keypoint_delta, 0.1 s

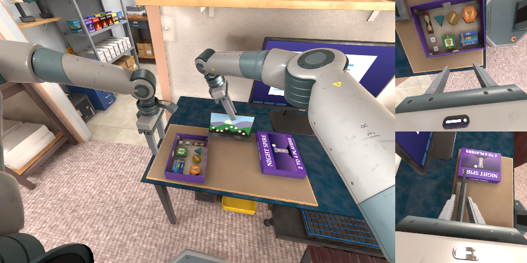R 162 435 552, 49 87 -8, -16 0 -99, 36. L -157 471 407, 0 100 0, -14 0 -99, 75. Base. Camera 588, 0 70 71, 100 0 0

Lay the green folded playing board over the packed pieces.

R501502500495500465506500536 L500500500 B500500500
